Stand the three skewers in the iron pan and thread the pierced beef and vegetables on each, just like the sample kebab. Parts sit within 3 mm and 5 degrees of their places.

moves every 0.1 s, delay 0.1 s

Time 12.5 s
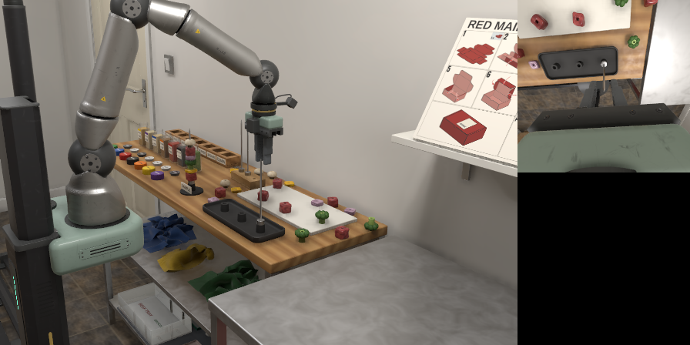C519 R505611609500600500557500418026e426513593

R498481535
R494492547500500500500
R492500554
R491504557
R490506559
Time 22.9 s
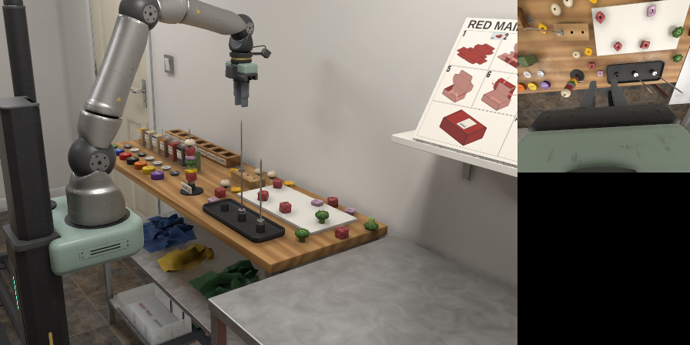C519 R489589678500600500557500418026e429518612

R498511558
R498515557
R499519555
R498522552
R499524543
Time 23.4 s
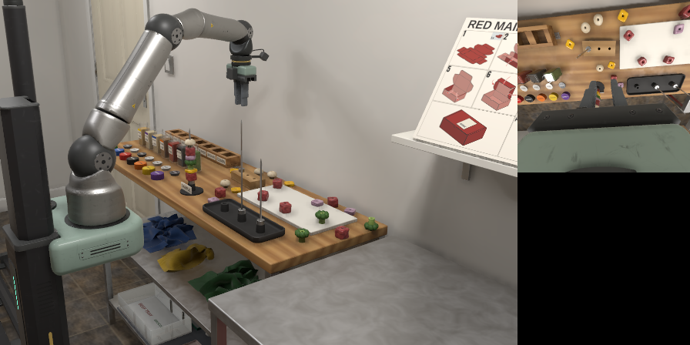C519 R489595709500600499557500418026e440533634

R499524531
R500519518
R500512508
R500506502
hold
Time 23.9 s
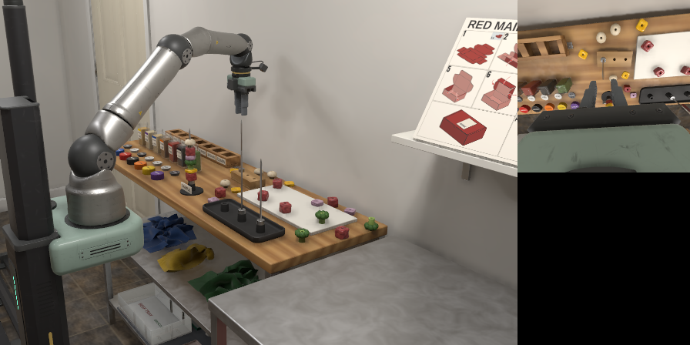C519 R488606724500600500557500418026e443545646

R500501500
hold
hold
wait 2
R500507500
R500515500
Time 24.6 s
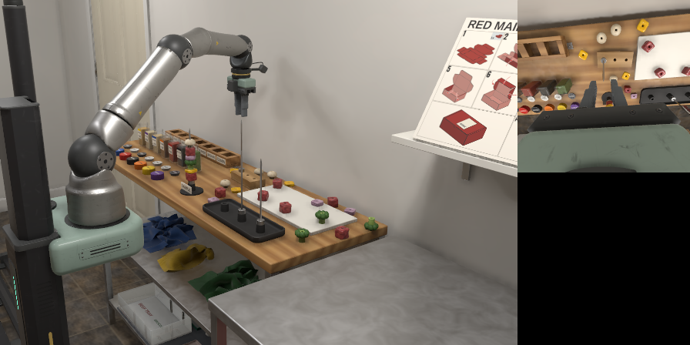C519 R488607724500600500557500418026e443545646

R500523500
R500528500
R500526500
R500521500
R500515500
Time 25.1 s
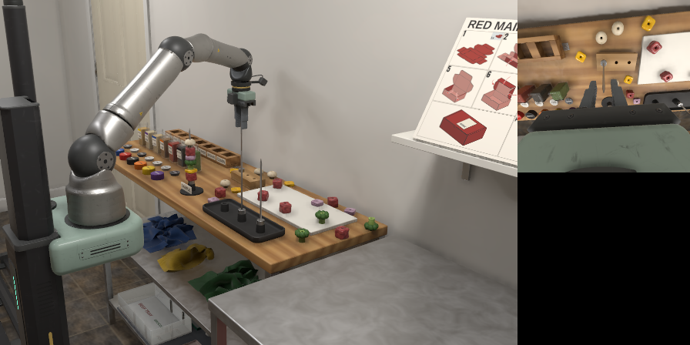C519 R488619725500600500557500418026e444547647

R500510500
R500504500500499500500
hold
R500500500
hold
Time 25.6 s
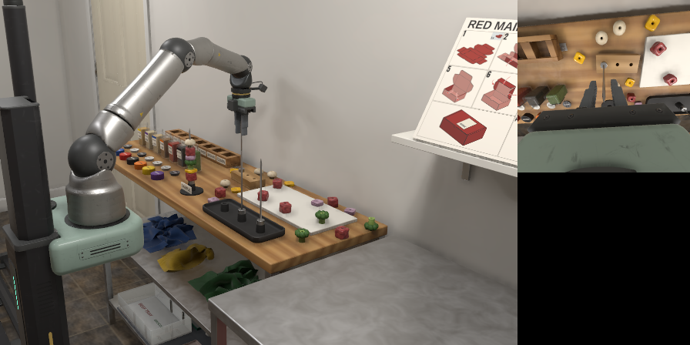C519 R488624725500600500558500418026e444548647

R500500500500500500474
hold
hold
hold
R500499500
R500492500
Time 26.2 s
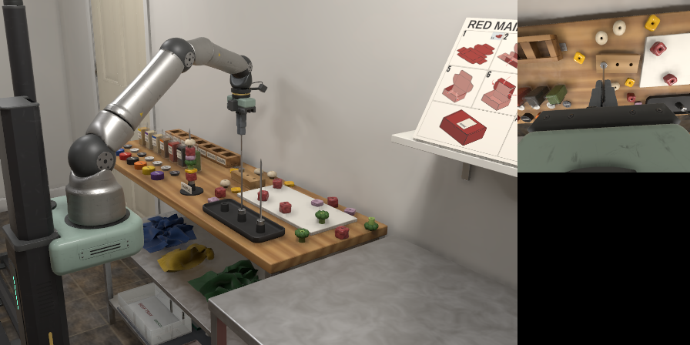C519 R488624725500600500558500418004e444548647

R500484499
R499479496
R499480492e500489489
R497486476
R495494460
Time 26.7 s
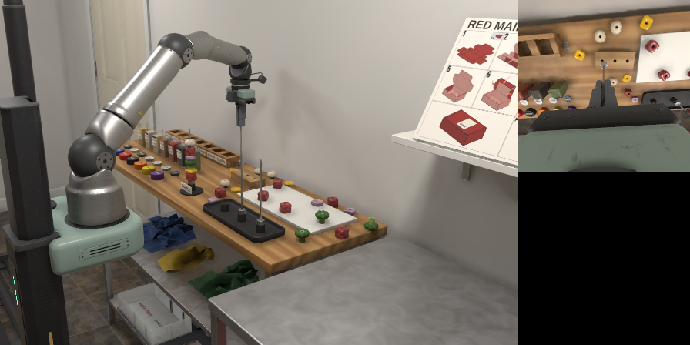C519 R488615722500600500558500418004e444544645

R493497448
R492499442
R491499439
R491499438
R492499438499501501500
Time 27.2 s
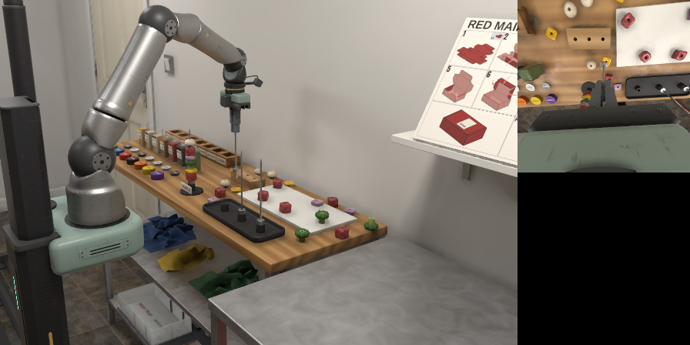C519 R483614691500600501558500418004e436525624

R492500438
R492500438
R491500441
R493500448
R495500458
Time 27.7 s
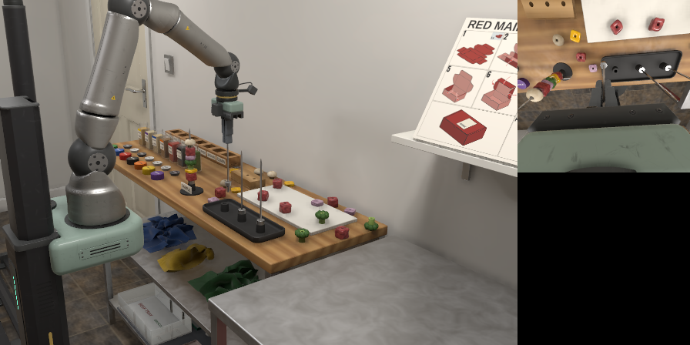C519 R478614658500600500557500418004e422514604

R496500471
R497500483500499500500
R499500492
hold
R501499500
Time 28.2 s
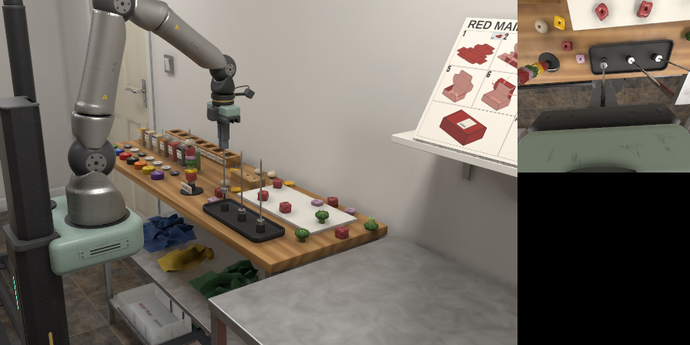C519 R477615646500600500558500418004e415511598

hold
hold
R500500500
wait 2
R499505500
R499510500
R500512500500501500500
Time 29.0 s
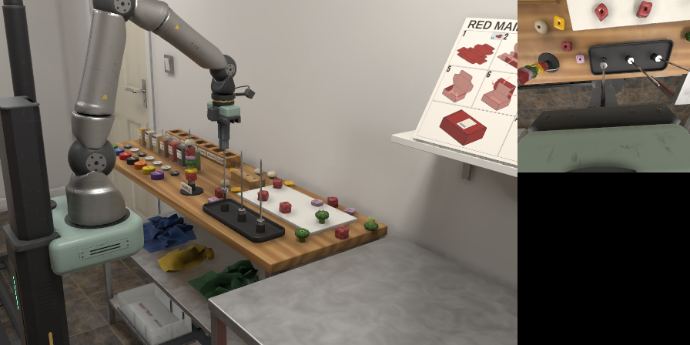C519 R477615646500600500558500418004e415511598

R500510500
R500509500
R500509500
R500509500
R500508500
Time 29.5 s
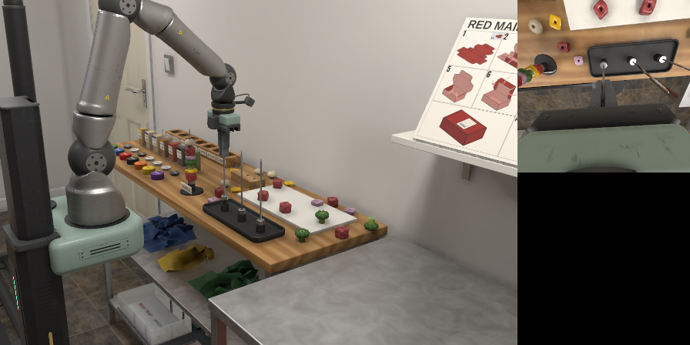C519 R477621646500600500557500418004e418512599

R500506500
R500504500
hold
hold
R500501500500500500540
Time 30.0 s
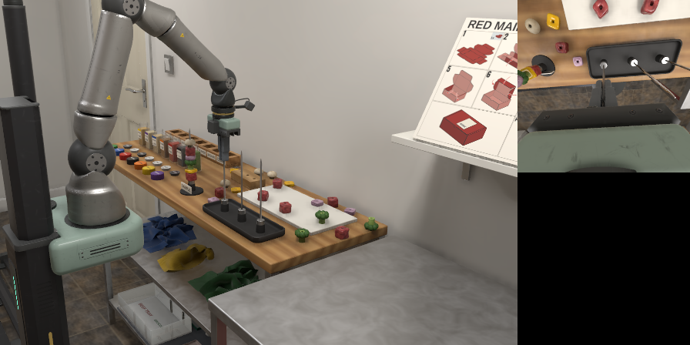C519 R477624646500600500557500418004e420512600

R500501500500500500540
R500500500500500500528
hold
hold
hold
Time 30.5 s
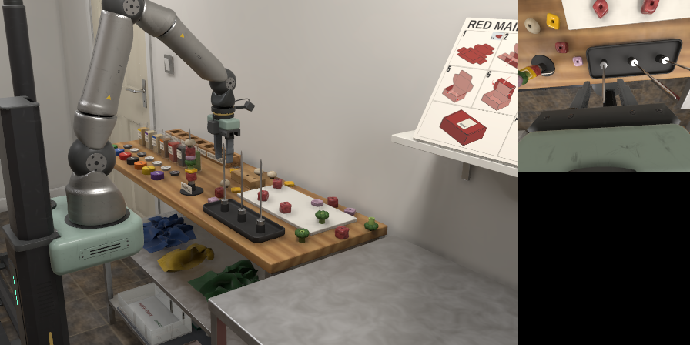C519 R477624646500600500557500418049e420512600

R502502502499500501500
R505505506497500503500
R508512513495501507500
R509520521492502512500
R503527530489502516500
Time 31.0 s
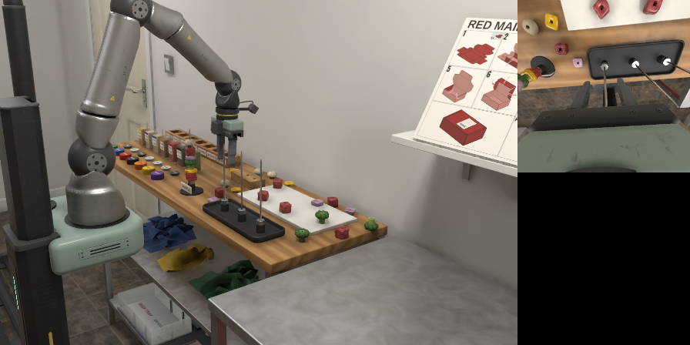C519 R479626649494600496556500417049e426515604

R493531538488503518500
R485532540488504519500
R483532539488504519500
R485530536489503518500
R487525531491502515500
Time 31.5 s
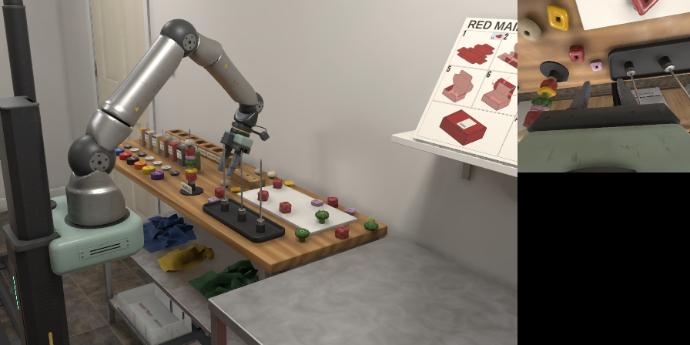C519 R475643669460589476551500414049e452537627

R489517522494502511500
R493510514497501506500
R497505507499501503500
R498502503
R499501501500500501500
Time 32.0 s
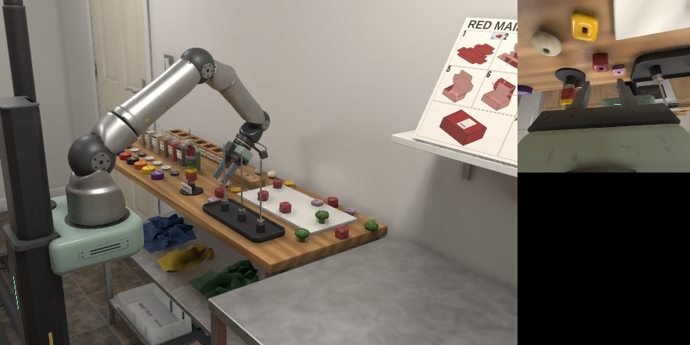C519 R470651680444577469549500413049e459554639

R500500500
hold
hold
hold
hold
R500508500500501500500
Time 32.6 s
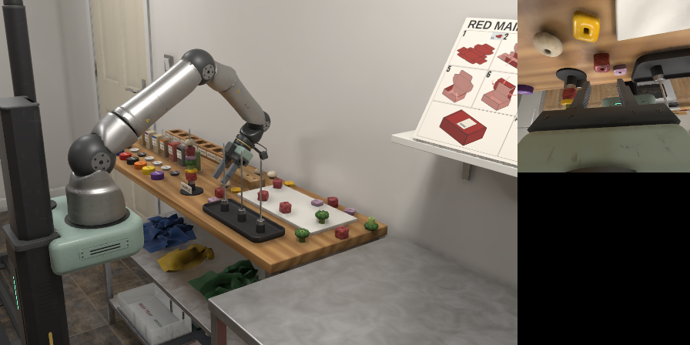C519 R470652680444577469549500413049e460554639

R500516500
R500520500500501500500
R500518500500501499500
R500514500
R500509500
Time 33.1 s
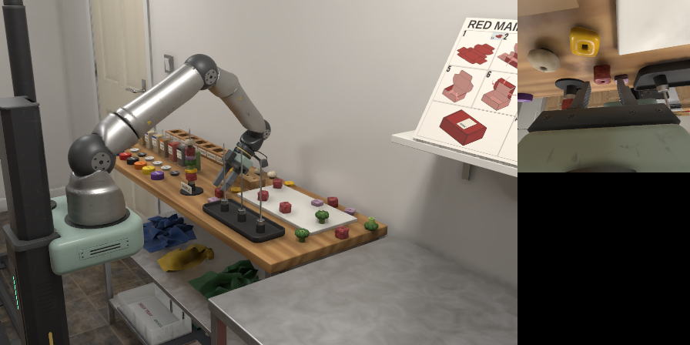C519 R470659680443577470547500412049e461558640

R500504500
hold
hold
R500500500500500500478
hold
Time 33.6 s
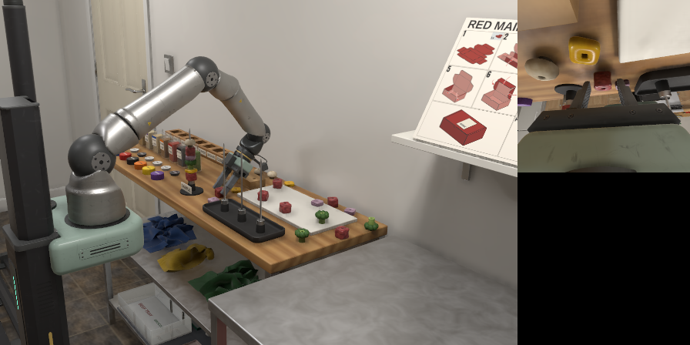C519 R470661680444577470547500412048e462560641

hold
hold
R500499500
R500493500
R500485499
R500472494
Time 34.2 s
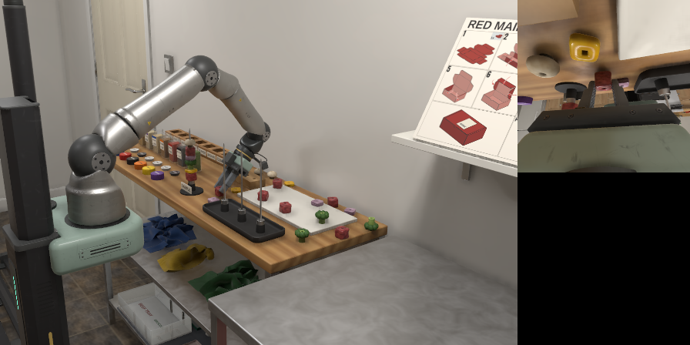C519 R470659680444577470547500412030e462559641

R501460488500500501500
R502453481499499501500
R503451477499498501500
R502450475499498502500
R502449475499498502500
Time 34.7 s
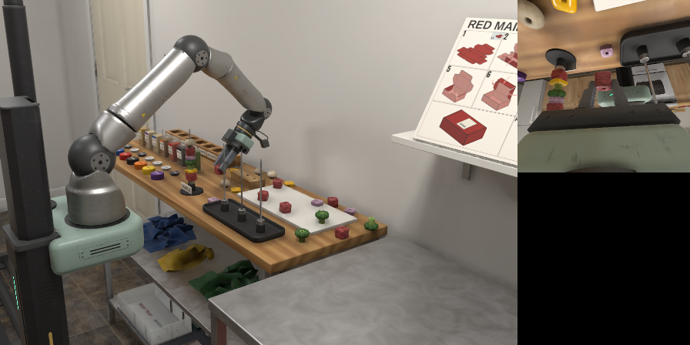C519 R471636671443576468549500413030e456545632

R502449476499497502500
R501450476499497501500
R502453474499497500500
R504459472500497500500
R508472472501497499500
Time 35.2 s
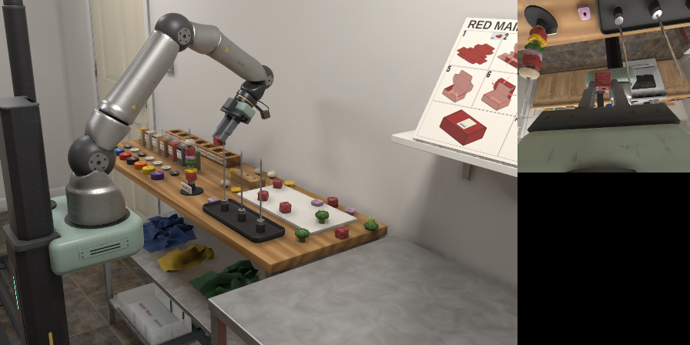C519 R472609657444575465553500415030e447530620

R509485473501497498500e494489482
R507495479
R506500487500499500500
R503502495500499500500
hold
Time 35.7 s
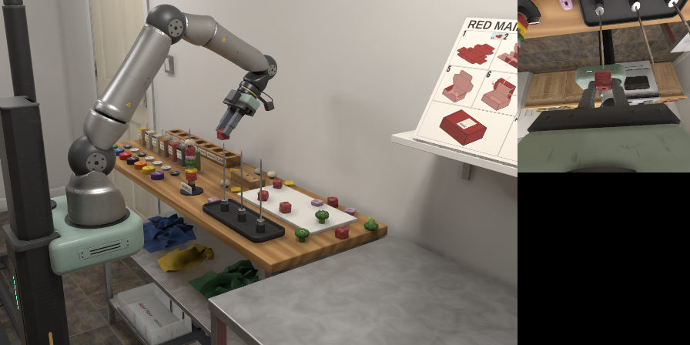C519 R475603646447576464556500417030e443524612

R500500500
hold
R500501500
R500505500
R500509500
R500510500
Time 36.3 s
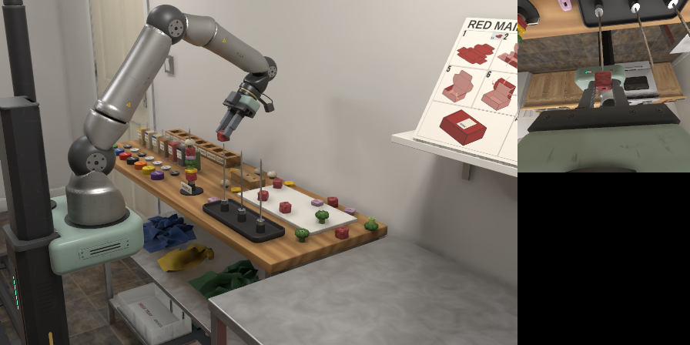C519 R475605646447577464556500417030e444525612

R500512500
R500518500
R501526500
R501536500
R500543500500499500500
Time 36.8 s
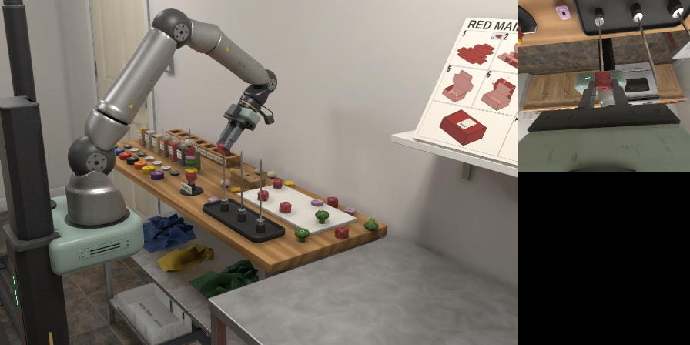C519 R476616646447576464556500417030e447527614

R499546500
R500546500
R500544500
R500541500
R500534500
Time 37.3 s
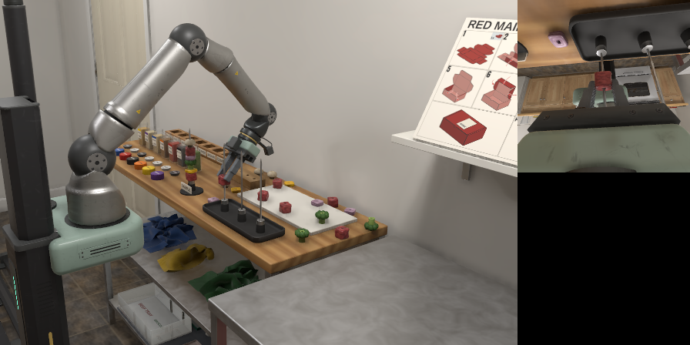C519 R475641646447576463557500418030e456536619

R500525500
R500515500
R500508500
hold
hold
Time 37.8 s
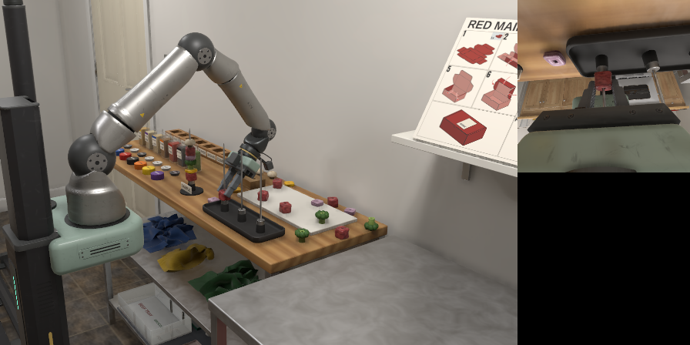C519 R476651646447576463557500418030e460542623

hold
R500500500
R500500500500500500519
hold
hold
hold
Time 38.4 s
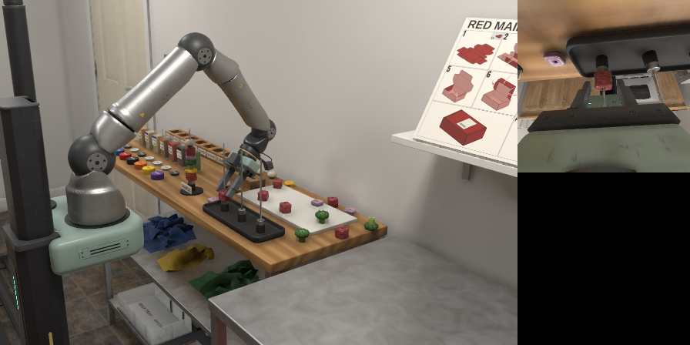C519 R476651646447576463557500418049e460542623

R501500501500499500500
R506499504500497500500
R512497508500493500500
R523496516500486499500
R533496523500480500500
R540498526500477500500
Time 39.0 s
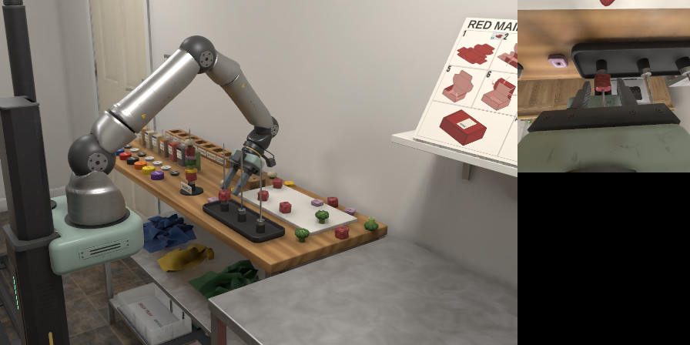C519 R481650649452577457567500425049e461545626

R544499525500476500500
R539499522500478500500
R532500518500482499500
R522499512500487499500
R513499507500492500500
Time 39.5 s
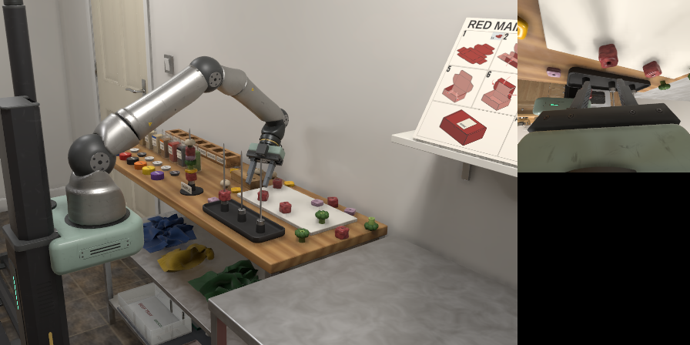C519 R502649662473577442591500458049e465560637

R506500503
hold
R500500500
hold
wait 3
R500508500
